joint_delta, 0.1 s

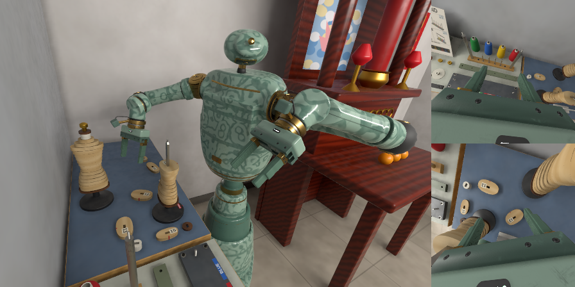R joints 66 47 -64 119 100 -111 88, 454 -183 1044, 27 10 -96, 23 -97 -3, 86. L joints 84 91 -60 130 100 -70 48, 452 351 1237, 73 -21 -65, -26 -96 1, 67. Torso joints 404. Base. Camera 806 567 1485, -68 -60 -42, -69 72 8

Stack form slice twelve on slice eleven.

R513490479467508487583500 B500500500
